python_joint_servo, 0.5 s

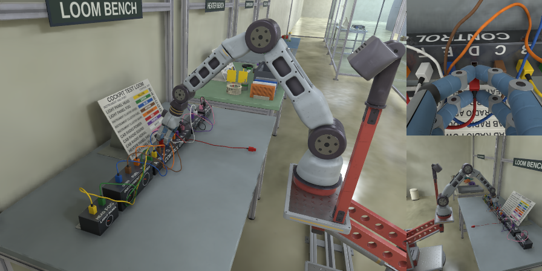R joints 1 34 102 3 22 -93, 937 -13 96, 38 1 -93, 0 100 1, 0, tips 18 -4 147, 18 7 147, -18 9 147, -18 -8 147. Torso joints 415. Base. Camera 420 1015 679, 28 -86 -44, -94 -33 4
arm.servo_j([0.026, 0.601, 1.773, 0.047, 0.381, -1.631])
arm.gripper.move(0.000)
arm.move_thumb(0.018, -0.004, 0.147)
arm.move_index(0.018, 0.007, 0.147)
arm.move_middle(-0.018, 0.009, 0.147)
arm.move_ring(-0.018, -0.008, 0.147)
torso.move(0.415)
base.move(0.000, 0.000, 0.000)

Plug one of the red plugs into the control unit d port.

arm.servo_j([0.025, 0.630, 1.755, 0.047, 0.371, -1.631])
arm.move_thumb(0.018, 0.009, 0.141)
arm.move_index(0.018, -0.012, 0.138)
arm.move_middle(-0.018, -0.011, 0.138)
arm.move_ring(-0.018, 0.010, 0.138)
